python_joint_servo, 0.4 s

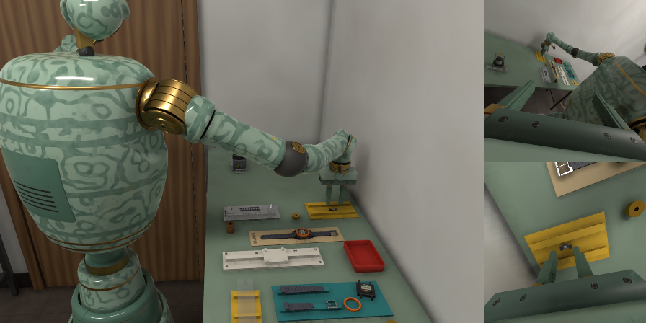R joints 44 51 -31 54 89 -101 -6, 478 -557 838, 0 1 -100, -42 91 1, 31. L joints 36 64 -7 118 -68 94 -55, 350 212 1220, -12 -95 -30, -92 -1 39, 110. Torso joints 361. Base. Camera -622 -736 1499, 82 38 -43, 43 -90 0
right.servo_j([0.768, 0.896, -0.534, 0.940, 1.562, -1.755, -0.104])
right.gripper.move(0.031)
left.servo_j([0.633, 1.112, -0.126, 2.052, -1.188, 1.648, -0.961])
left.gripper.move(0.110)
torso.move(0.361)
base.move(0.000, 0.000, 0.000)

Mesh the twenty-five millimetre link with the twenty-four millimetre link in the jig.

right.servo_j([0.760, 0.894, -0.534, 0.938, 1.555, -1.740, -0.110])
